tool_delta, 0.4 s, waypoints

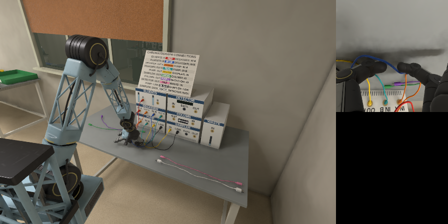R -222 756 982, 1 93 38, -97 -9 24, 21, tips 0 -23 158, 30 125 157, 0 21 160, -30 124 157. Base. Camera 774, 2 45 89, 100 -4 0

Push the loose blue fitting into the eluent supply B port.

R474528492488502471499t500500500i500500500m500499500r500500501 B500500500
